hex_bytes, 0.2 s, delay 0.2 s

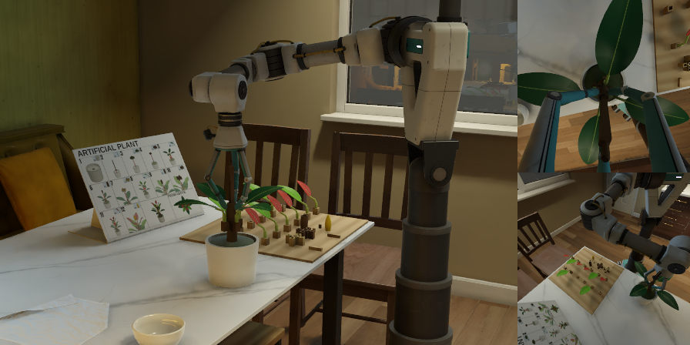R -64 495 1832, 2 100 0, 95 -2 31, 21, tips 0 -17 199, 14 8 200, -15 9 199. Base. Camera 698, 0 22 98, 100 -1 0

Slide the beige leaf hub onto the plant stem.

8007FF7D6800800800D8580080080080E80A800800800800800800800
